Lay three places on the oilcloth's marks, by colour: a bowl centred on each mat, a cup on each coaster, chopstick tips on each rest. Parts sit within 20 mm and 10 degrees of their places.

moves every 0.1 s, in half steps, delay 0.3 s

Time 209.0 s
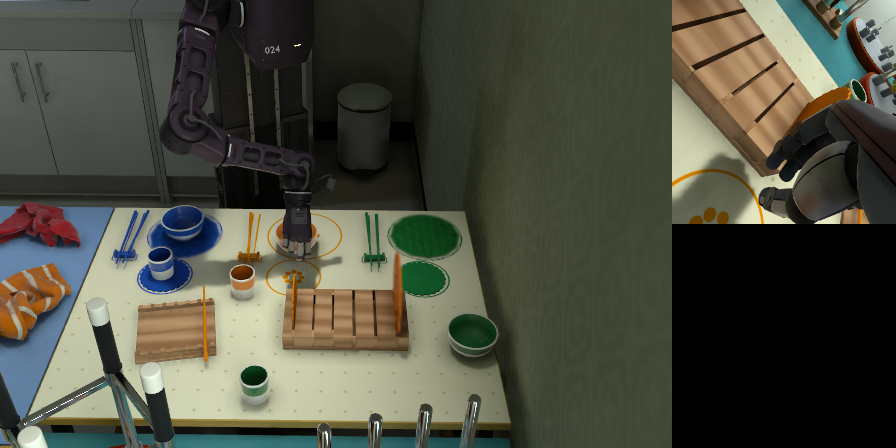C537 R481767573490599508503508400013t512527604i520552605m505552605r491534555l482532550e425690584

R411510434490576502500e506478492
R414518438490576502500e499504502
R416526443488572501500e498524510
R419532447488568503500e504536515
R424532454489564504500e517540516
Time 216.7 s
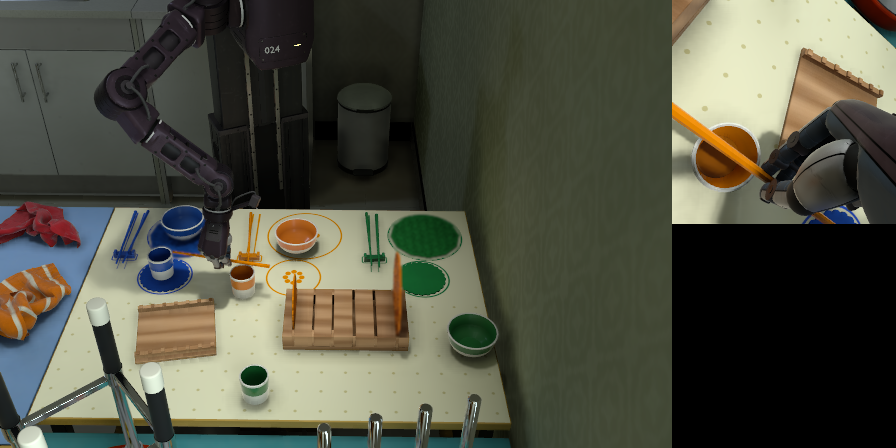C537 R442769573504592539483539410002t513530605i521545606m506546606r492535551l482533546e395673587

R521502571488438497500e496518509
R522502573486438496500e491528516
R521504572487438494500
R518504569489438491500e487528520
R517510566488438488500e484530526
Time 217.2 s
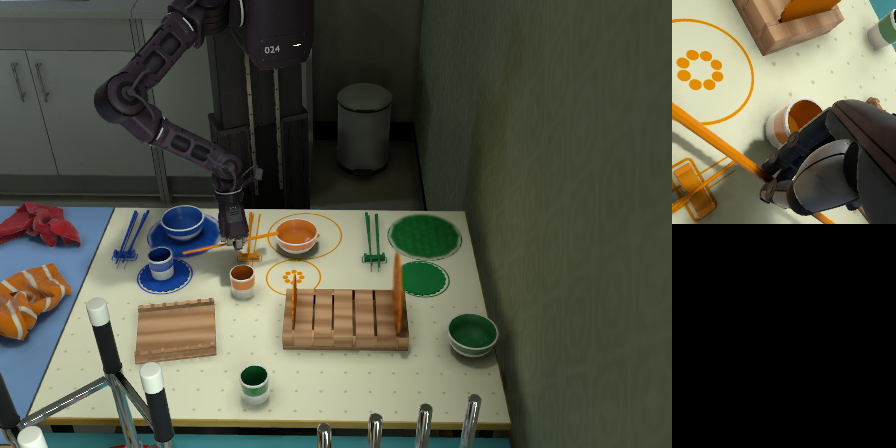C537 R447769591483594530536534413002t513530605i521545606m506546606r492535551l482533546e394676588

R516518564487440485500e487530525
R516524564487440481500e486530527
R515528559489442480500e483530529
R512532553491446481500
R510536546493454482500
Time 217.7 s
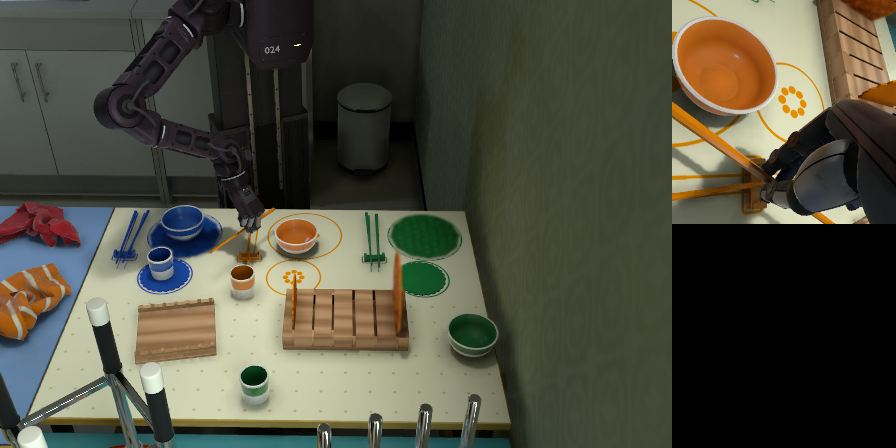C537 R451772608481598507580520444002t513530605i521545606m506546606r492535551l482533546e391685594

R509542534496464485500
R507546523498476490500
R503542512500488496500
R502534505
R502522501
